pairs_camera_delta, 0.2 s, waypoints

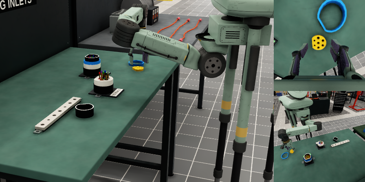R 9 -154 2019, -2 94 35, 86 -16 49, 71. Base. Camera 1460, 2 -94 -35

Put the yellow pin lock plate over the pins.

position x=-1 y=+10 z=+3 rotation rx=+0.1 ry=-0.1 rz=+0.0 | base forward=+0 left=+0 turn_left=+0.0
